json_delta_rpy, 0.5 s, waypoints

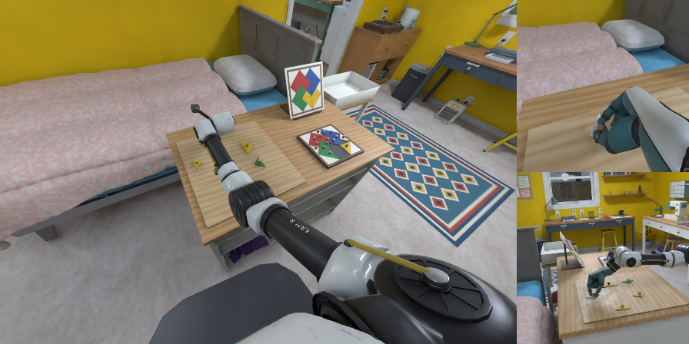R 774 -79 55, 29 48 -83, 85 -52 0, 1, tips 15 35 124, 16 59 125, 7 44 72, -10 40 64, -21 40 58. Base. Camera 125 -33 579, 55 -27 -79, -39 -92 5

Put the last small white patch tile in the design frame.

{"arm": {"position": {"x": -39.1, "y": -104.1, "z": 19.2}, "rotation": {"roll": -3.2, "pitch": 2.0, "yaw": -18.2}, "grip": 0.00, "thumb": {"thumb_x": 0.1, "thumb_y": 2.3, "thumb_z": -0.6}, "index": {"index_x": -0.1, "index_y": -1.9, "index_z": -0.6}, "middle": {"middle_x": 0.0, "middle_y": -0.1, "middle_z": -0.6}, "ring": {"ring_x": -0.2, "ring_y": 0.0, "ring_z": -0.3}, "little": {"little_x": 0.3, "little_y": -0.5, "little_z": 0.4}}}
